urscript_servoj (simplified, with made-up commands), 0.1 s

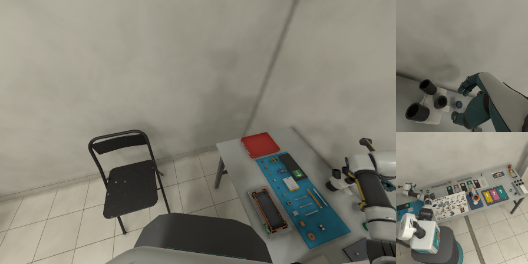R joints 13 48 68 10 -76 75, 383 -689 172, 0 0 -100, 7 -100 0, 42, tips 15 18 125, 24 75 125, 6 75 125, -10 40 66, -21 39 59. Torso joints 444. Base. Camera 68 1 783, 65 7 -76, 10 -99 0
servoj([0.2264, 0.8346, 1.1838, 0.1811, -1.3257, 1.3103])
rq_move(142)
set_thumb([0.015, 0.018, 0.125])
set_index([0.024, 0.075, 0.125])
set_middle([0.006, 0.075, 0.125])
set_ring([-0.010, 0.040, 0.066])
set_little([-0.021, 0.039, 0.059])
set_torso([0.444])
set_base([0.000, 0.000, 0.0000])

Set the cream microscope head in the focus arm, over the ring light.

servoj([0.3435, 0.7520, 1.0592, 0.0852, -1.2841, 1.2566])
set_middle([0.006, 0.076, 0.125])
set_ring([-0.010, 0.040, 0.067])
